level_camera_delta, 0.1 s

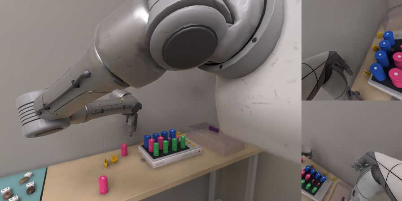R 246 -64 777, 0 100 0, -43 0 90, 104, tips 9 -10 133, 25 112 135, 7 113 135, -11 113 131. L -101 337 819, 0 100 0, -17 0 -98, 28, tips 14 -20 134, 17 -82 136, 6 -47 80, -11 -44 71. Base. Camera 466, -1 21 98, 100 2 0

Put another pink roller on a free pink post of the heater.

R500500500500500500500 L461524492500500500499t500501500i500500500m500500500r500500500 B500500500
